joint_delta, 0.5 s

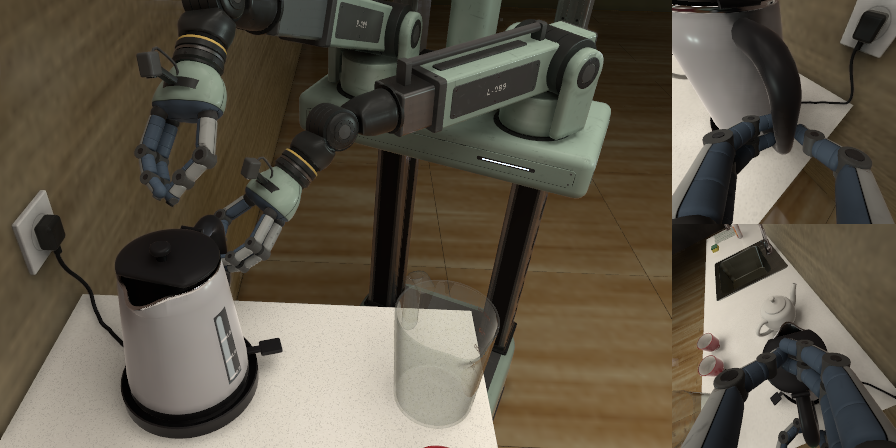R joints 0 109 118 14 -62 89, 735 -120 296, 73 21 -65, 9 -97 -21, 0, tips 0 -5 145, 12 3 146, -12 3 146. L joints -30 88 44 -11 -33 103, 638 -139 124, 76 -32 -56, -39 -92 0, 16, tips 0 18 144, 12 -15 146, -12 -15 146. Torso joints 677. Camera 1156 294 663, -72 -36 -59, -45 89 2

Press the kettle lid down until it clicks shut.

R492459533503542483500t500500499i500499500m500499500 L500500500501501499485t500475488i500519492m500519491
